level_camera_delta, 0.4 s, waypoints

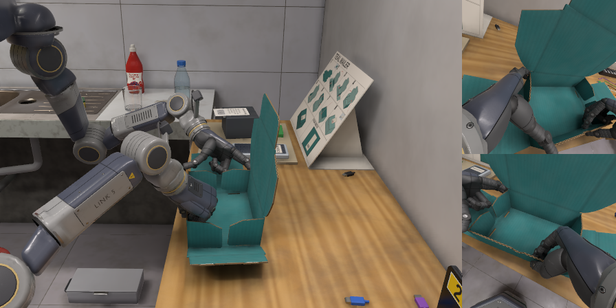R -77 497 801, -20 88 42, 98 18 11, 0, tips 17 31 124, 21 44 123, 6 45 122, -10 43 56, -22 41 51. L -22 475 945, -3 53 -85, -97 -21 -9, 96, tips 15 37 106, 21 -133 104, 4 -133 107, -10 -38 59, -18 -31 64. Base. Camera 1335, 1 40 92, 100 -1 0

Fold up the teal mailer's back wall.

R500511499500500499500t501524492i499496498m499496498r500500500l501499501 L497508498501498495500i500503502m501503501r500500500l500499498 B499501500
